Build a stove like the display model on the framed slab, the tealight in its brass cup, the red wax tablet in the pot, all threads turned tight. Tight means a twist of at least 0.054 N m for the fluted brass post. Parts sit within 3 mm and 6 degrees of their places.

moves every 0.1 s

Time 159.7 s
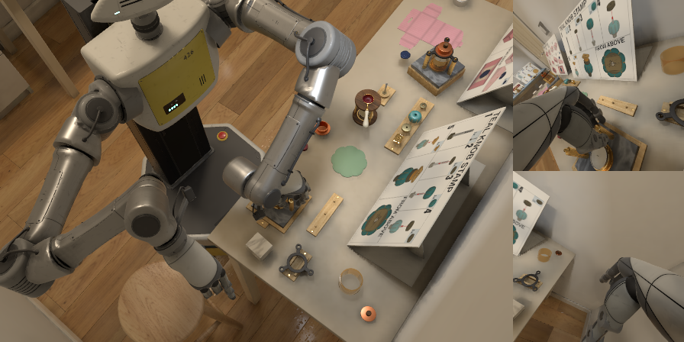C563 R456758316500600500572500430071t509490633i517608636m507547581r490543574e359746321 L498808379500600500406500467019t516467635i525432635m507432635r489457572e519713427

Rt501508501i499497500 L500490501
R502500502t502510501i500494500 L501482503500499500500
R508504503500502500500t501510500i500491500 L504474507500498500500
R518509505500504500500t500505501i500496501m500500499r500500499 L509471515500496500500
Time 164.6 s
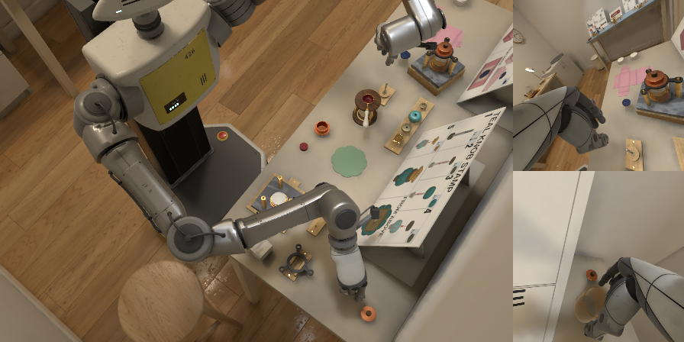C563 R534813327500600500520500402048t511507634i516595636m507547580r489543571e440770341 L569786478500600500497500400019t516467635i525432635m507432635r489457572e545707528

Rt500500499i500501500r500501500
Rt500502500i500499500
Rt501504500i500497500r500500501
Ri500497499
Ri500497500
Rt501503500i500496500
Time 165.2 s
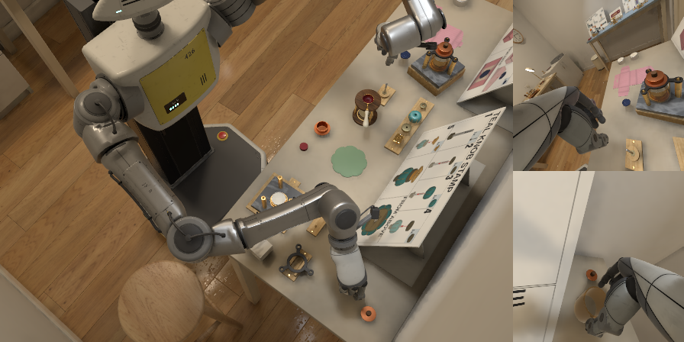C563 R534813327500600500520500402041t512512634i516592635m507547580r489543572e440770341 L570786478500600500497500400019t516467635i525432635m507432635r489457572e545707528

Rt501503500i500494500
hold
Rt500502500i500495500
Rt500502500i500495500
Ri500495500
Rt499499500i500498500
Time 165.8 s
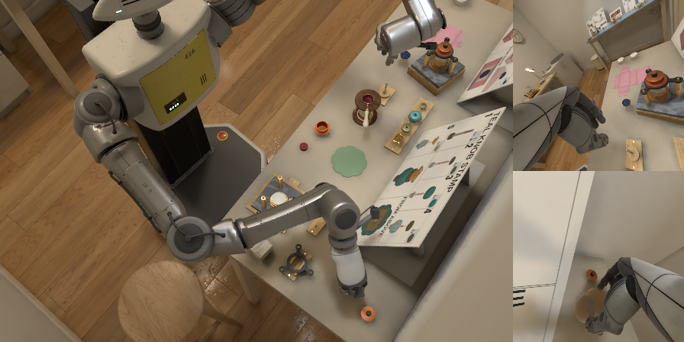C563 R534813327500600500520500402036t512513634i516584635m507547580r489543572e440770341 L570786478500600500497500400019t516467635i525432635m507432635r489457572e545707528

Rt500504500i501495500m500500498r500500498
Rt500508499i501493499m500500496r500500497
Rt500508499r500500497
Rt500509499i500491499m500500497r500500497
Rt500509499m500500497r500500497
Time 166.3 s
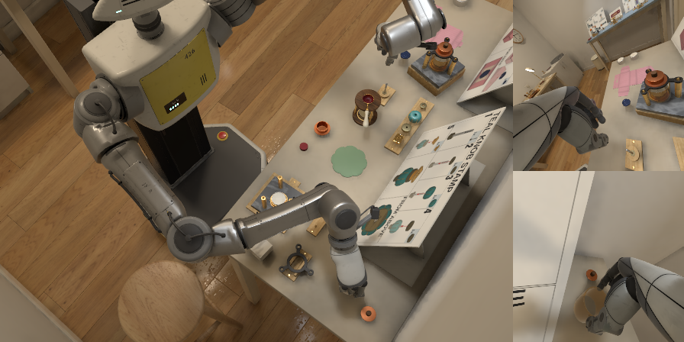C563 R534813327500600500520500402034t513515634i516583635m507547575r489543567e440770341 L570786478500600500497500400019t516467635i525432635m507432635r489457572e545707528

Rt500509499m500500497r500500497
R499498500t500509500m500500497r500500497
R499492500t500508500i501491499m500500497r500501497
R497486502500499500500t500509500m500500497r500501497
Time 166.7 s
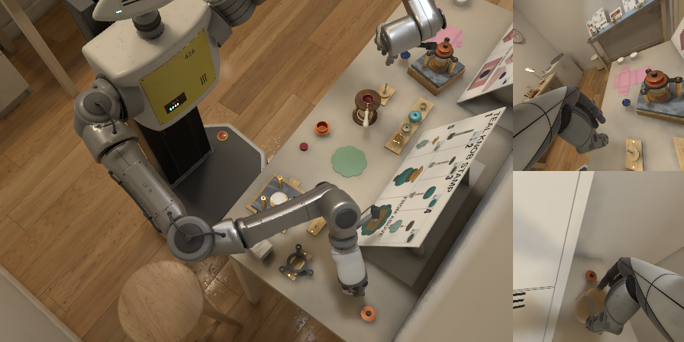C563 R535812327500600500520500402034t513515634i516583635m507547571r489544564e440770341 L570786478500600500497500400019t516467635i525432635m507432635r489457572e545707528

R493483507500493500500t500509499m500500497r500501497
R489483512500486500500 L498498500
R487484515500482500500t500509499m500501498r500501498
R486486517500481500500
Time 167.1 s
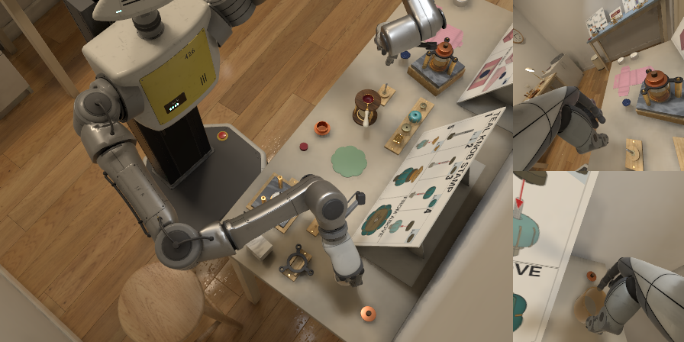C563 R531805332500600499539499408034t513515634i516583635m507548568r489545561e435768337 L569785478500600500497500400019t516467635i525432635m507432635r489457572e545706528

R485489518501481500500t500509499m500501499r500502499
R485490517501480500500t500509499e480497487
R486491517501480500500t500509499e481495488
R486492518501480500500t500509499e482495489
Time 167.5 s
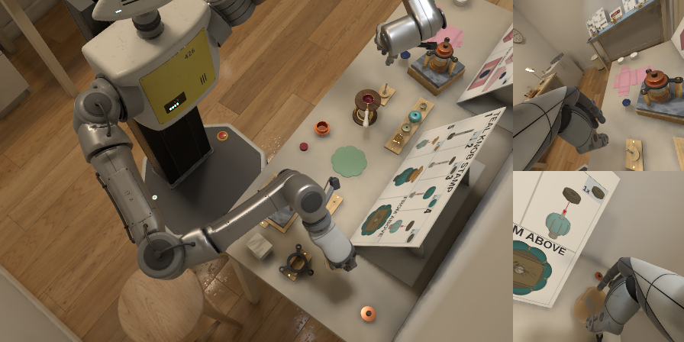C563 R525802340500600499564500423035t513515634i516583635m507548568r489547560e426766331 L569785478500600500497500400019t516467635i525432635m507432635r489457572e545706528

R485492518501481500500t500509499
R485491517501481500500t500509499
R486491517500480500500t500509499
R486492517500480500500t500509499
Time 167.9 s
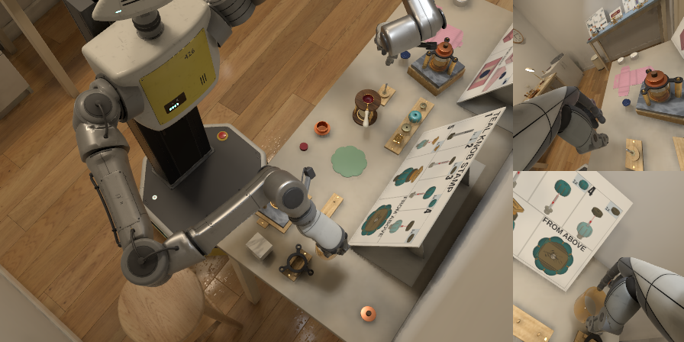C563 R520798347500600499583499444035t513515634i516583635m507548568r489547560e418765327 L569785478500600500497500400019t516467635i525432635m507432635r489457572e545706528

R485492518501480500500t500509499
R485491517501480500500t500509499
R486491517501480500500t500509499
R486492518501481501500t500509499
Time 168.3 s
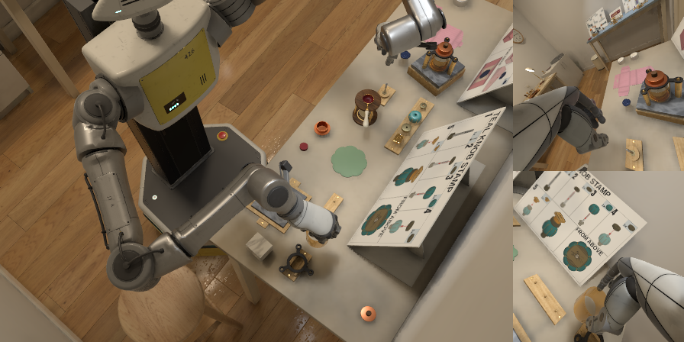C563 R515796354500600499594499466035t513515634i516583635m507548568r489547560e411764324 L569785478500600500497500400019t516467635i525432635m507432635r489457572e545706528

R486492518501481500500t500509499
R486491518501480500500t500509499
R485491517501480500500t500509499
R485491517501480500500t500509499
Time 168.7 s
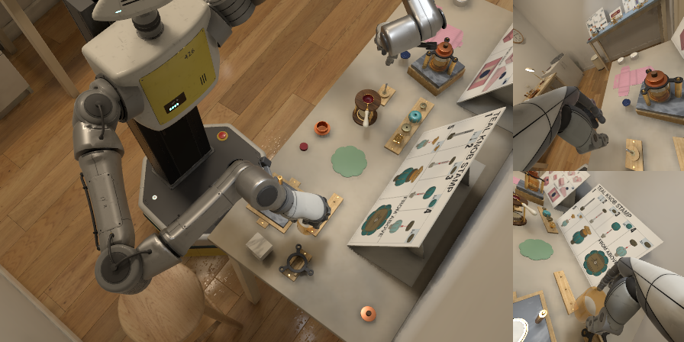C563 R508792362500600500600500498035t513515634i516583635m507548568r489547560e406761322 L569786478500600500497500400019t516467635i525432635m507432635r489457572e545706528

R486492517501480500500t500509499e490490496
R486492517500480500500t500509499
R486493517500481500500t500509499
R486494518501481501500t500509499
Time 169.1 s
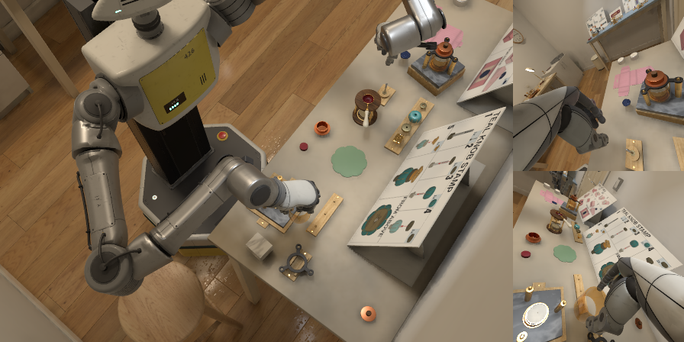C563 R504790368501600499597500522035t513515634i516583635m507548568r489547560e403757321 L569786478500600500497500400019t516467635i525432635m507432635r489457572e545706528

R486495518501480501500t500509499
R486496518501480500500t500509499
R485498517501480500500t500509499
R485500517501481500500t500509499
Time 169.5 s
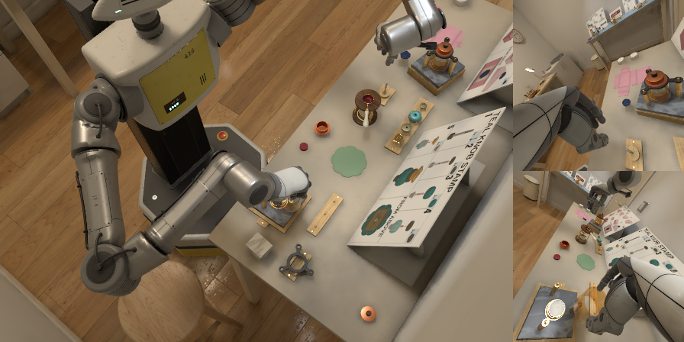C563 R497789377500600500585500552035t513515634i516583635m507548568r489547560e401756321 L569786478500600500497500400019t516467635i525432635m507432635r489457572e545706528

R486501517501481500500t500509500
R486502517500481500500t500509500
R487504517500481501500t500509499
R488505515501483501500t500509499
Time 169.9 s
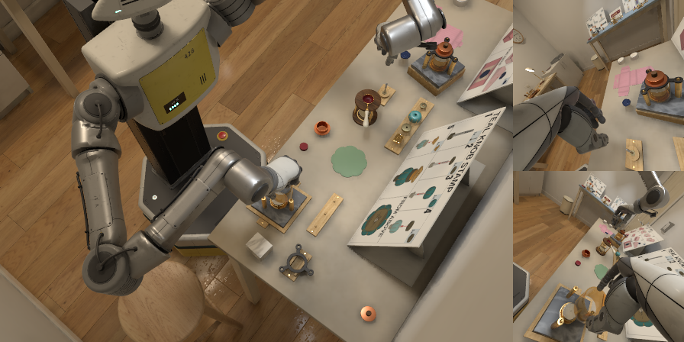C563 R492790384500600500568500573035t513515634i516583635m507548568r489547560e402756321 L569785478500600500497500400019t516467635i525432635m507432635r489457572e545706528

R491504511501488500500t500509499
R493503507500492500500t500509499
R496501503t500509499
Rt500509499
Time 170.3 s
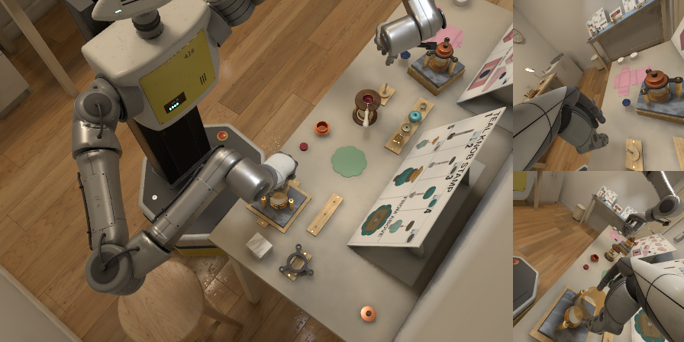C563 R490792387500600500560500580035t513515634i516583635m507548568r489547560e403757321 L569786478500600500497500400019t516467635i525432635m507432635r489457572e545706528

Rt500509499
Rt500509499
Rt499509499
Rt499509499
Rt499509499
Rt499509499
R498500500t499509499
R498503499t499509499
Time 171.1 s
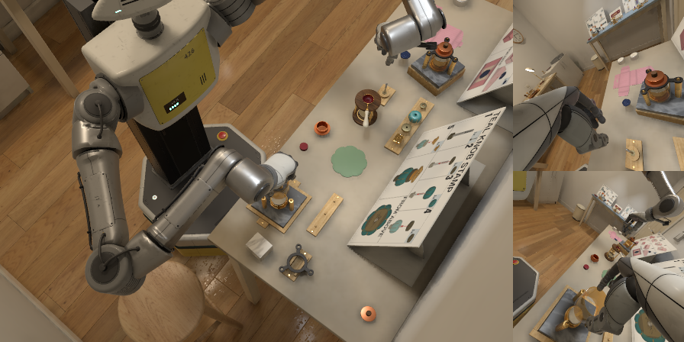C563 R490792386500600500560500580035t513515634i516583635m507548568r489547560e403757321 L569786478500600500497500400019t516467635i525432635m507432635r489457572e545706528

R497508498t499509499
R498516498t499509499
R498523499t499509499
R499526500t499509499
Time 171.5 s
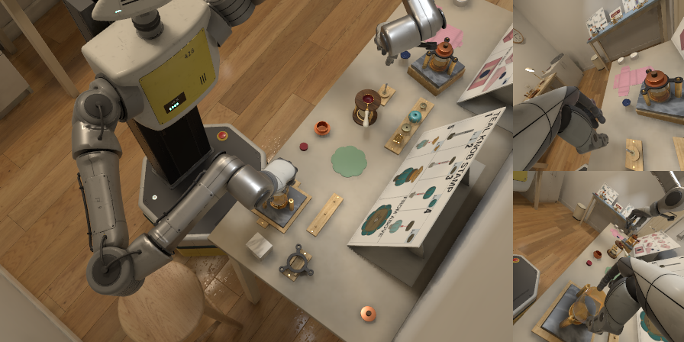C563 R490799386500600500560500580035t513515634i516583635m507548568r489547560e402762321 L569785478500600500497500400019t516467635i525432635m507432635r489457572e545706528

R499525500t499509499
R498522500t499509499
R498516500t499509499
R498510501t499509499
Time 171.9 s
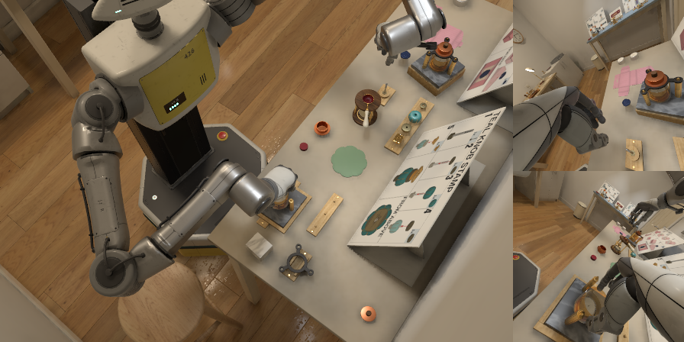C563 R490809386500600500560500580035t513515634i516583635m507548568r489547560e401768322 L569786478500600500497500400019t516467635i525432635m507432635r489457572e545706528

R499506501t499509499
Rt499509499
Rt499509499
Rt499509499
Rt499509499
Rt500507499i501493499
Rt500502500i500498500
Rt500499500i500501500
R499498500
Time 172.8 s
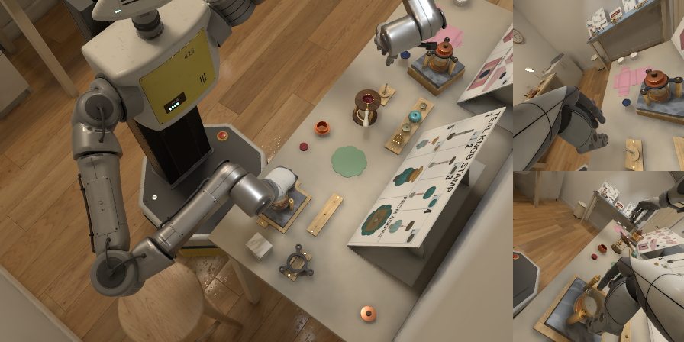C563 R490810386500600500560500580036t513514634i516584636m507548568r489547560e401769322 L569786478500600500497500400019t516467635i525432635m507432635r489457572e545706528

Rt500499500i500501500
Ri500501500
R498499500t500497500i500503500
Rt499495500i500507500m500499504r500499503
Rm500499507r500497506
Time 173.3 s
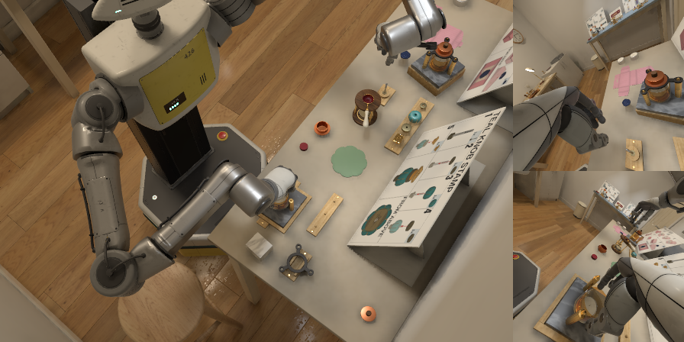C563 R490810386500600500560500580040t512511634i516587636m507548568r489547560e401769322 L569786478500600500497500400019t516467635i525432635m507432635r489457572e545706528

Rt500499500m500498508r500497507
R499499500m500500507r500498507
R499493500m500500505r500499505
R499485499t500499500i500503500
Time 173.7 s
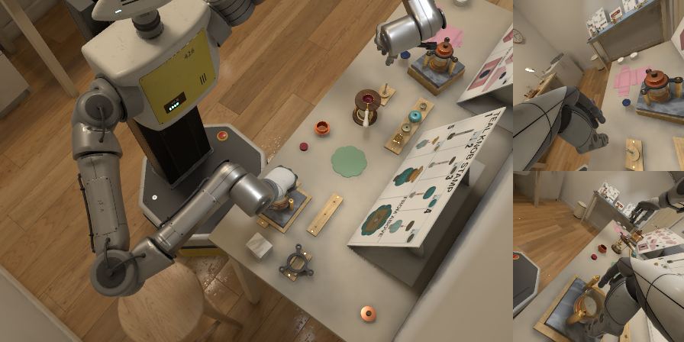C563 R490809386500600500560500580044t512509634i516592636m507547578r489543569e401768322 L569786478500600500497500400019t516467635i525432635m507432635r489457572e545706528

R500477495t500498500m500500502r500500502
R502472489i500502500
R505473474
R508480460
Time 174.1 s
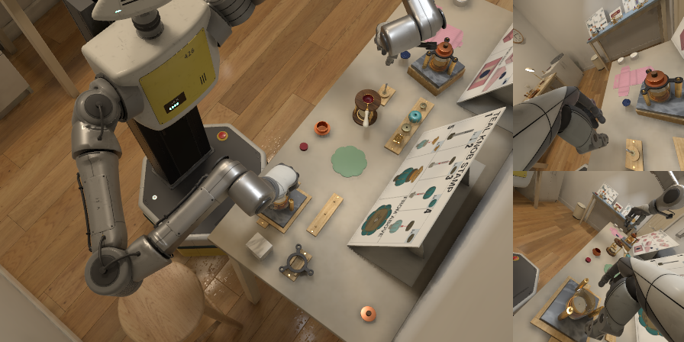C563 R491798380500600500560500580047t512508634i516594636m507547580r489543571e400761321 L569786478500600500497500400019t516467635i525432635m507432635r489457572e545706528

R511494452
R511507450
R511516450
R511519451
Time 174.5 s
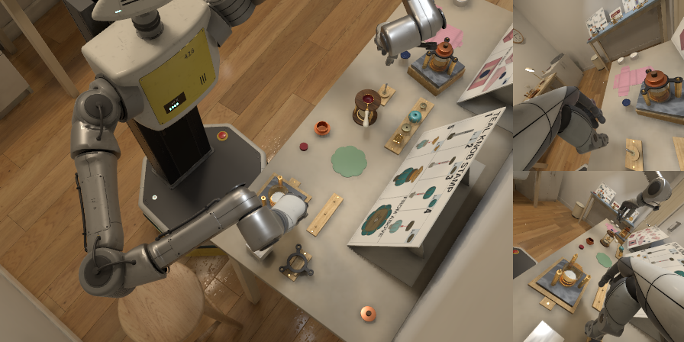C563 R496800360500600500560500580047t512508634i516594636m507547580r489543571e399761321 L569786478500600500497500400019t516467635i525432635m507432635r489457572e545706528

R510520455
R509518460
R506513471e507503502
R503508482e506499501
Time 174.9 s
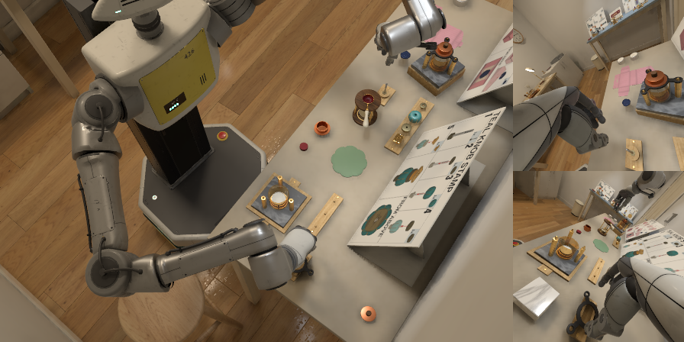C563 R500807343500600501560499580047t512508634i516594636m507547580r489543571e401764321 L569786478500600500497500400019t516467635i525432635m507432635r489457572e545706528

R501503491e504500501
hold
hold
hold
hold
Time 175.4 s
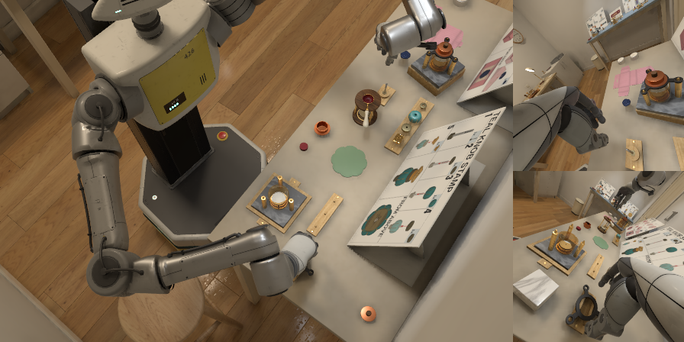C563 R501808340500600500560500580047t512508634i516594636m507547580r489543571e401764321 L569785478500600500497500400019t516467635i525432635m507432635r489457572e545706528

R499503501
R499507501500501500500
R499513501
R499517501
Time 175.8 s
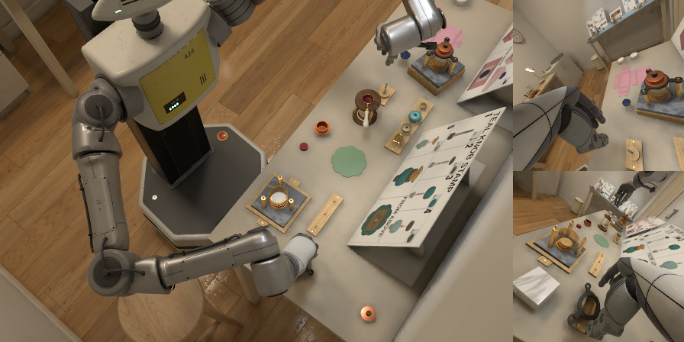C563 R501813341500600500561500579047t512508634i516594636m507547580r489543571e401766322 L569785478500600500497500400019t516467635i525432635m507432635r489457572e545706528

R499517501
R499514500t500501500i500499500
R499509500t500499500i501500500
R498505501t500504500i500495500m500500499r500500499
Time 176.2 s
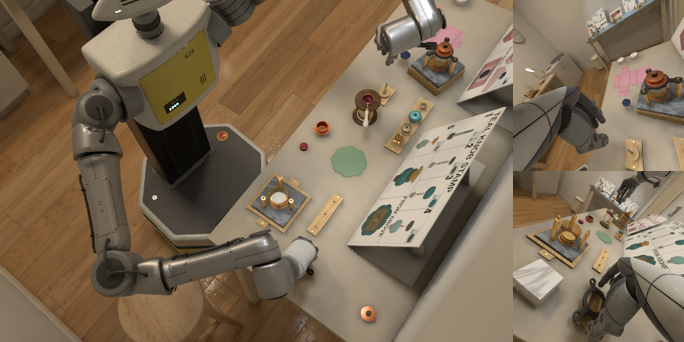C563 R501818341500600500561500579046t512508634i517594636m507547580r489543571e401769322 L569785478500600500497500400019t516467635i525432635m507432635r489457572e545706528

R498502501t500501500i500499500m500501500r500501500
Rm500500501r500500501
Rt500505500i500496500m500500499r500500499
R499499500t500500501i500499500m500499500r500499500
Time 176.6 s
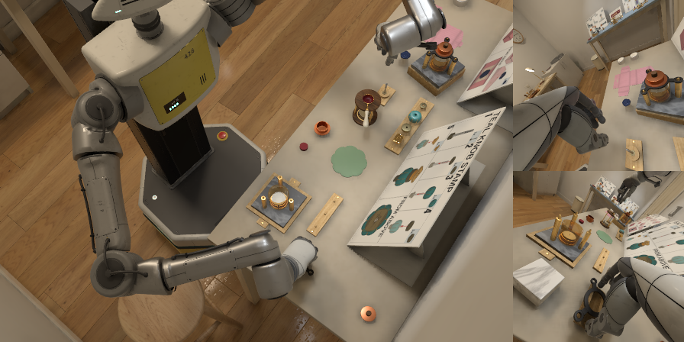C563 R501819341500600500561500579041t512511634i516590636m507547580r489543571e401770322 L569785478500600500497500400019t516467635i525432635m507432635r489457572e545706528

Rt501503500i500496500
Ri500495500m500500501r500500501
Rt500501500i500495500
Rt500502500i500495500
Rt500502500i500495500
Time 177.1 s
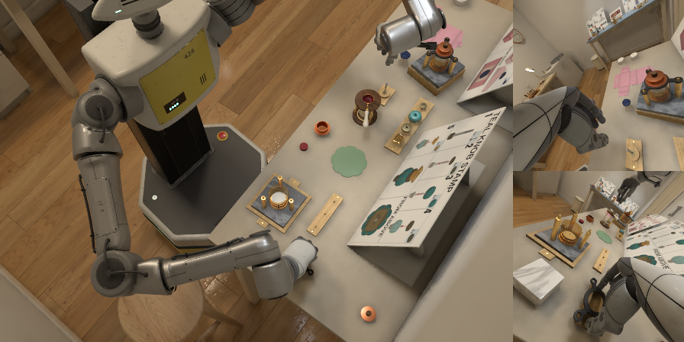C563 R501819341500600500561500579037t512513634i516585636m507547580r489543572e401769323 L569785478500600500497500400019t516467635i525432635m507432635r489457572e545706528

Ri500495500
Rt500502500i500495500
Rt501503500i500499500
Ri500496499m500500499r500500499
Rt500507499i501492498m500500497r500500497
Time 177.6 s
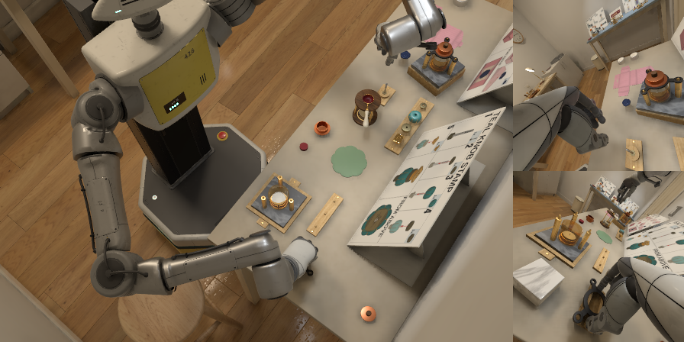C563 R501819341500600500561500579033t513515634i516581636m507547580r489543571e401769322 L569785478500600500497500400019t516467635i525432635m507432635r489457572e545706528

Rt500509499i501489498m500500496
Rt500509499r500500497
Rt501511499i501490499m500500497r500500497
Rt501511499m500500497r500500497
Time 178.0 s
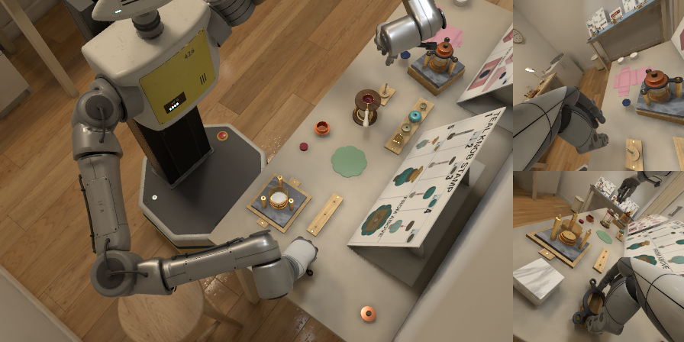C563 R501819341500600500561500579032t513515634i517579635m507547576r489543567e401769322 L569785478500600500497500400019t516467635i525432635m507432635r489457572e545706528

Rt501511499m500500497r500500497
Rt501510499m500500497r500501497
R499496500t501510499m500500497r500501497
R499490500t501510499m500500497r500501497
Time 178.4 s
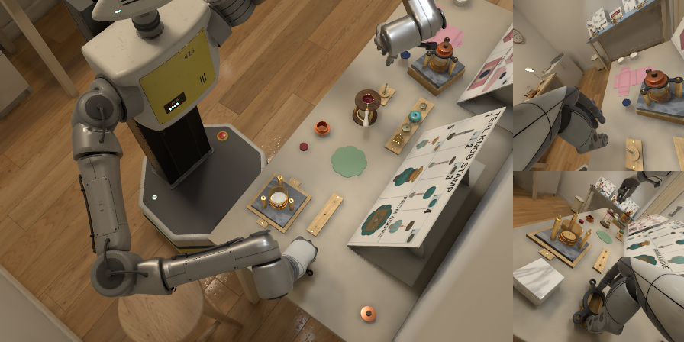C563 R501818341500600500561500579032t513515634i517580636m507547572r489544564e401769322 L569785478500600500497500400019t516467635i525432635m507432635r489457572e545706528

R497482505t501510499m500500497
R495476515t501510499m500501497r500501498
R493472526t501510499
R490471536e497487497
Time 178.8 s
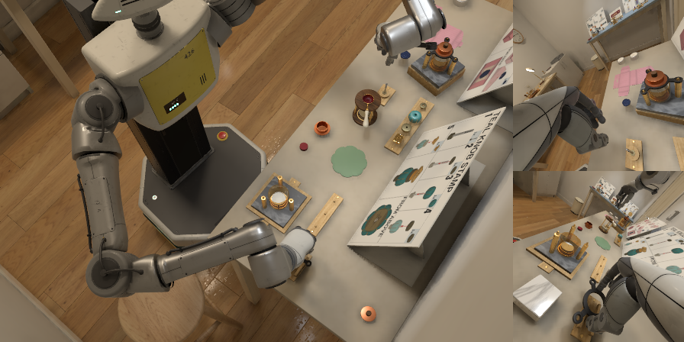C563 R499809347500600500561500579032t513515634i517580636m507548568r489545561e399765321 L569785478500600500497500400019t516467635i525432635m507432635r489457572e545706528

R488473542t501510499i501489498m500501499r500501499e497486497
R488476544
R488480545
R487486547
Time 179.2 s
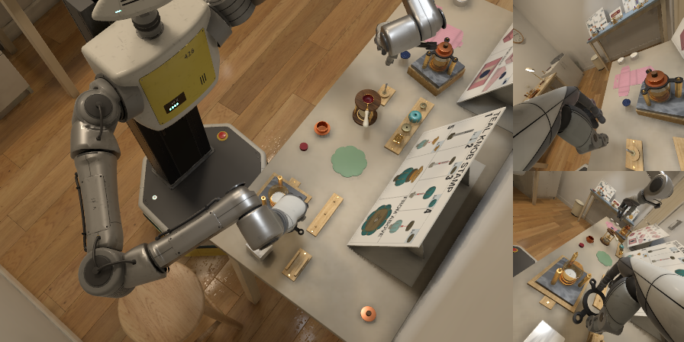C563 R495799365500600499561501579033t513515634i517579635m507549567r489546560e398760320 L569785478500600500497500400019t516467635i525432635m507432635r489457572e545706528

R487493547
R488501544
R490505535
R493505524
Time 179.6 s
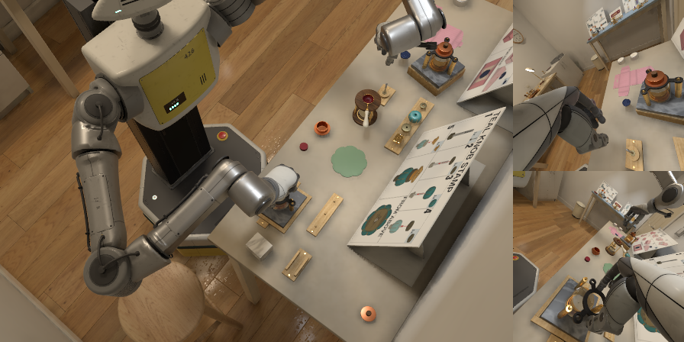C563 R491799381500600499561501579033t513515634i517579635m507549567r489546560e401761321 L569785478500600500497500400019t516467635i525432635m507432635r489457572e545706528

R495502513
R497500505
R498500501501500500500
hold
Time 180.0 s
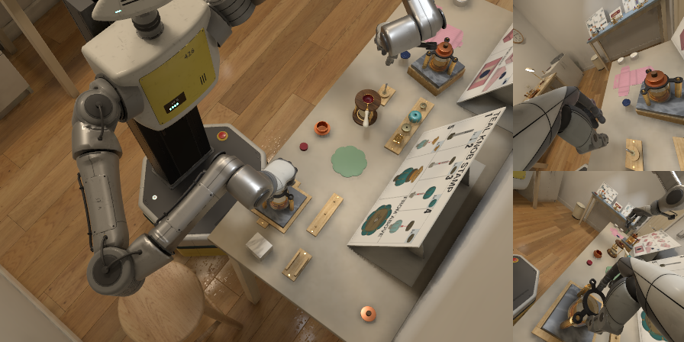C563 R490800386500600500561500579033t513515634i517579635m507549567r489546560e402763321 L569786478500600500497500400019t516467635i525432635m507432635r489457572e545706528

hold
hold
R499501500500501500500
R499505500500502500500
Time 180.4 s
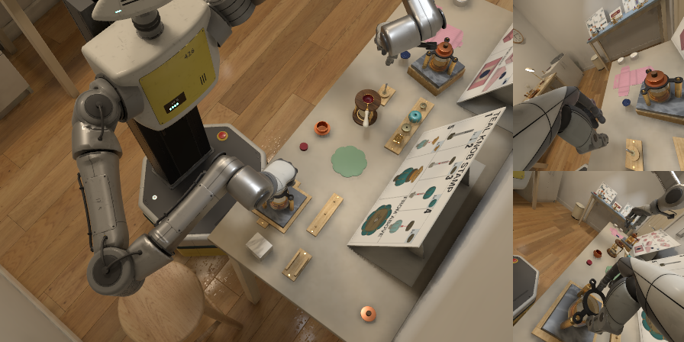C563 R490800386500600500562500579033t513515634i517579635m507549567r489546560e402763321 L569786478500600500497500400019t516467635i525432635m507432635r489457572e545706528

R499508500
R499509500
R499506500
R499503500
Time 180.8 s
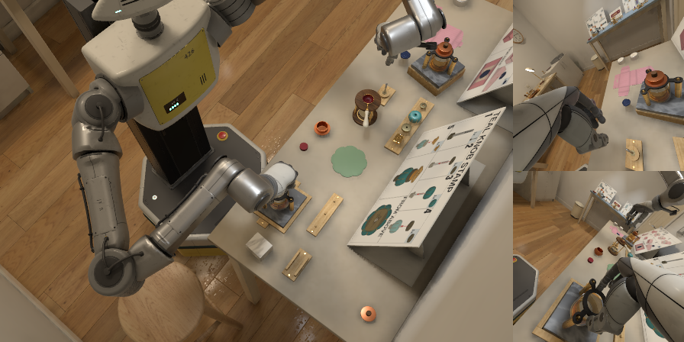C563 R490804386500600500562500578033t513515634i517579635m507549567r489546560e401765322 L569786478500600500497500400019t516467635i525432635m507432635r489457572e545706528

R499501500
hold
hold
Rt500508500i500492499
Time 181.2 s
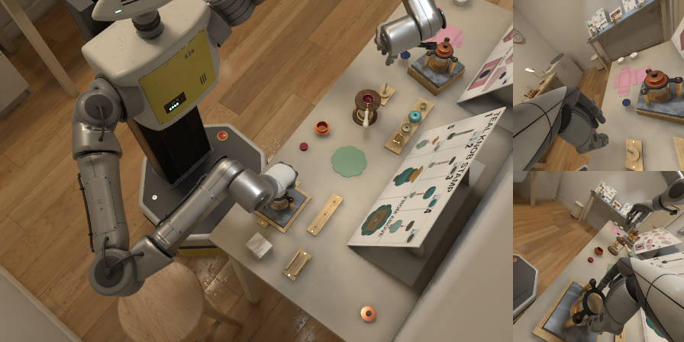C563 R490804386500600500562500578033t513515634i517579635m507549567r489546560e401766322 L569786478500600500497500400019t516467635i525432635m507432635r489457572e545706528

R499498500t500503500i500497500
Rt500499500i500501500
hold
Rt500499500i500501500
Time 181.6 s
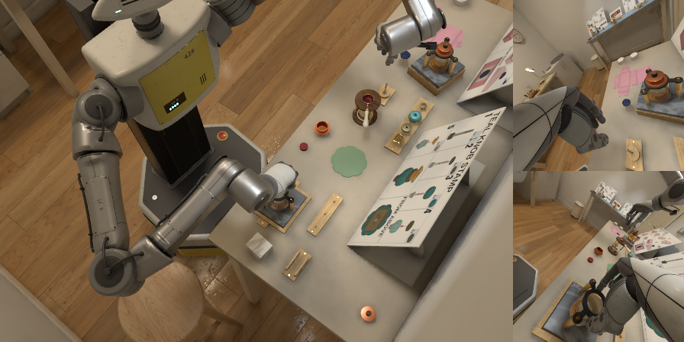C563 R490804386500600500562500578035t512513634i516581636m507549567r489546560e401765322 L569786478500600500497500400019t516467635i525432635m507432635r489457572e545706528

Rt500499500
R498499500t499497500i500503500
Rt499495500i500507500m500499504r500499503
Rt499497500i500508500m500498507r500498506
Rt500499500m500498508r500498508
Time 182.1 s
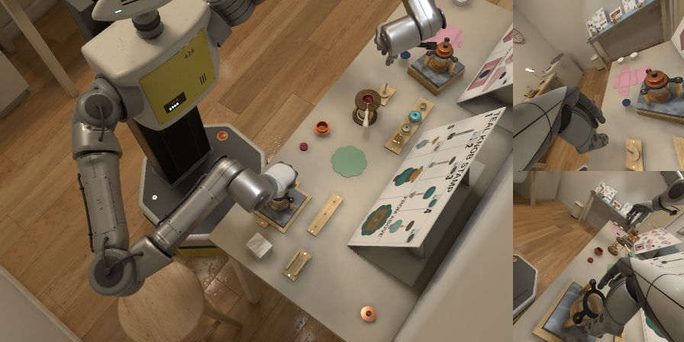C563 R490804386500600500562500578042t512509634i516589636m507547573r489544564e401765322 L569786478500600500497500400019t516467635i525432635m507432635r489457572e545706528

R499498500t500502500i500499500m500499509r500498508
R499492500t501504500m500500506
R500485502r500500503
R504480510500497499500
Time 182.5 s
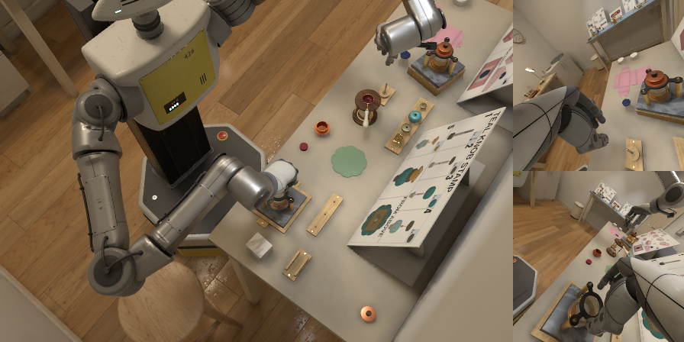C563 R491800387500600500562500578038t512513634i516587636m507547580r489543571e402764322 L569785478500600500497500400019t516467635i525432635m507432635r489457572e545706528

R509480520500494500500t500502500
R517487532500490500500t500501500i500497500
R523497543500487500500t500508500i501489499m500500498r500500498
R525505548500486500500t500501500i500501500m500500501r499500500
